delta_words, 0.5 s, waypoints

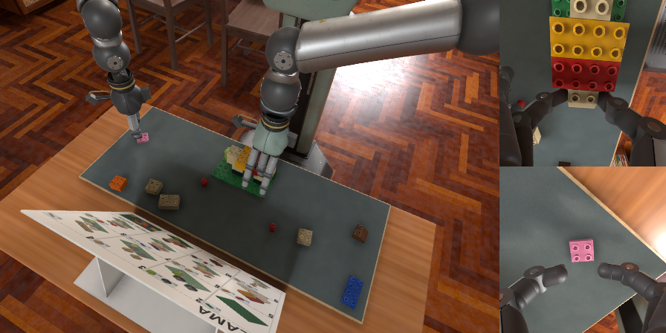R -289 633 595, 0 100 0, -27 0 96, 29, tips 0 -25 129, 23 103 129, 0 23 131, -23 102 129. L 73 594 448, -1 100 0, 44 1 90, 29, tips 0 24 144, 23 -79 145, 0 -23 147, -23 -79 145. Base. Camera 688, 4 80 59, 100 -5 0

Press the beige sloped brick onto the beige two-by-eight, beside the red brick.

R right 0 open 1t500500500i500500500m500501500r500501499 L right 1 up 9 tipaway 0 open 16t500509501i500485491m500492500r500487492 B500499500
